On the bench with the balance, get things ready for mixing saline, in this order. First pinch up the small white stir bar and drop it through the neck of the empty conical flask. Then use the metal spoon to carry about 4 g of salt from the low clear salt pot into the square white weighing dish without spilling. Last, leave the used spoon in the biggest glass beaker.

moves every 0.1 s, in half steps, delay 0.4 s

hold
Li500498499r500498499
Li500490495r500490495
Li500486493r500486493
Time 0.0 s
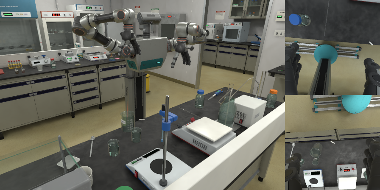C521 R478554569500600500577500564126t500425645i523574647m500574647r477574647e398512586 L566575577500600500423500436126t500576645i523426647m500426647r477426647e613535642

Li500480489r500480489
Li500485491r500485491
Li500487491r500487491
Li500491493r500491493
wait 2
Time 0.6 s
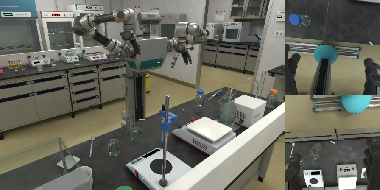C521 R478554569500600500577500564126t500425645i523574647m500574647r477574647e398512586 L566575577500600500423500436126t500576645i523406636m500426647r477406636e613535642

B500496500
B500486500
B500473500
B499460499
B499449499
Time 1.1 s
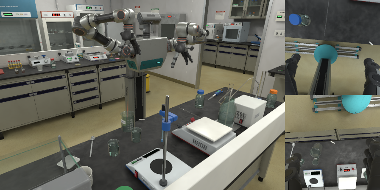C521 R478554569500600500577500564126t500425645i523574647m500574647r477574647e398512586 L566575577500600500423500436126t500576645i523398630m500426647r477398630e613535642

B500442499
B500438499
B499439499
B499442499
B500448499
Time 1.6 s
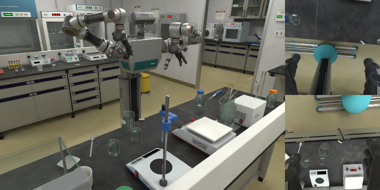C521 R460554555500600500577500563126t500425645i523574647m500574647r477574647e380512572 L548574562500600500423500437126t500576645i523398630m500426647r477398630e595535627

B500457500
B500469500
B500482500
hold
hold
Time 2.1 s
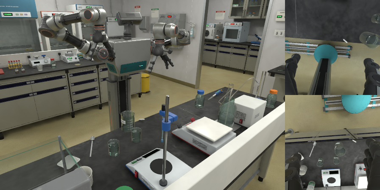C521 R435554536500600500577500563126t500425645i523574647m500574647r477574647e356512553 L523575543500600501423501437126t500576645i523398630m500426647r477398630e572535608

hold
hold
hold
hold
hold
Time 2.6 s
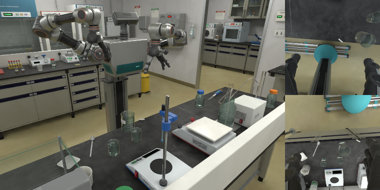C521 R433554534500600500577500563126t500425645i523574647m500574647r477574647e353512550 L521574541500600500423500437126t500576645i523398630m500426647r477398630e568535606

hold
hold
hold
Lt500496500m500505500
Lt500490500m500510500
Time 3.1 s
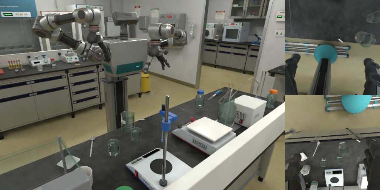C521 R433554533500600500577500563126t500425645i523574647m500574647r477574647e353512550 L520575540500600500423500437126t500576645i523398630m500426647r477398630e568535605

Lt500488500m500512500
Lt500490500m500511500
Lt500492500m500511500
Lt500494500m500511500
Lt500494499m500511499
